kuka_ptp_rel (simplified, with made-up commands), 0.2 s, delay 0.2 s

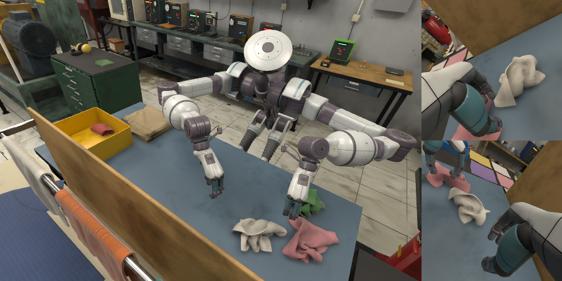R joints 129 21 -83 86 89 -60 4, 815 141 135, 1 1 -100, 48 88 1, 40, tips 22 28 153, 30 88 155, 6 88 154. L joints 120 80 -75 123 62 -78 61, 683 422 108, 0 0 -100, -96 -29 0, 43, tips 22 -26 153, 30 -90 154, 6 -90 154. Torso joints 266. Base. Camera 1312 462 825, -65 -45 -61, -60 80 5

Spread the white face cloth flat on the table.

R: PTP_REL {A1 -0.01, A2 -0.03, A3 -0.01, A4 -0.06, A5 0.01, A6 0.00, A7 -0.03}
R: GRIP(40.1)
L: PTP_REL {A1 -1.22, A2 -2.51, A3 -0.54, A4 -0.27, A5 -2.67, A6 -4.06, A7 7.05}
L: GRIP(35.1)
L: SET_thumb({thumb_x 0.2, thumb_y -2.1, thumb_z -0.3})
L: SET_index({index_x 0.0, index_y 1.3, index_z -0.5})
L: SET_middle({middle_x 0.0, middle_y 1.5, middle_z -0.5})
